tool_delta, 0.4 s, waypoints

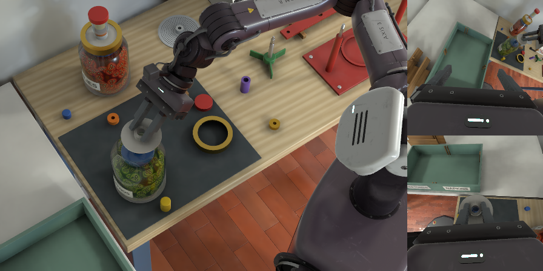R -84 1216 730, -51 71 -48, -68 0 73, 27. L -104 1080 237, -36 73 58, 65 -25 72, 110. Base. Camera 1433, 3 86 51, 100 -4 0

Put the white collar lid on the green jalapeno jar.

R501500518500500500497 L500500500 B500500500
